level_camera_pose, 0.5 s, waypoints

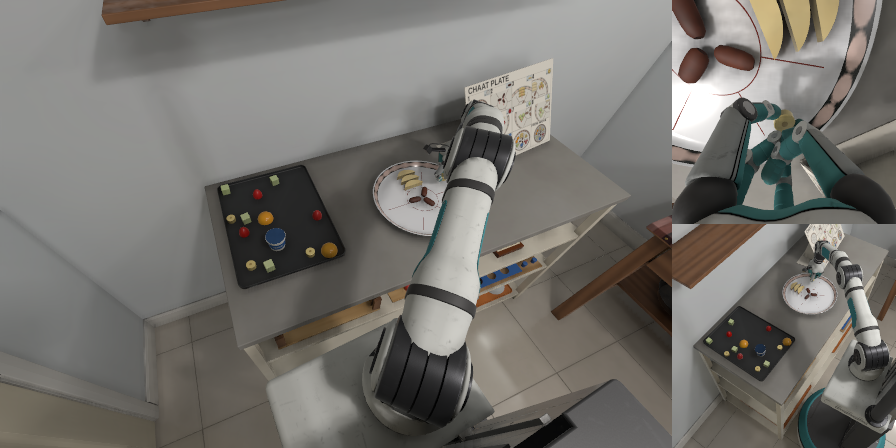R 374 759 800, -8 99 10, 79 0 61, 21, tips 0 -20 146, -20 7 92, 13 14 147, -10 14 146, 13 4 120. Base. Camera 1640, 0 79 61, 100 0 0
R593690450492599510579500561021t500500500i500500500m500500500r500500500l500500500 B500500500

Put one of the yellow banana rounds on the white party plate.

R593695450493599510580500561006t500506497i500500501m496494496r504496497l502500497
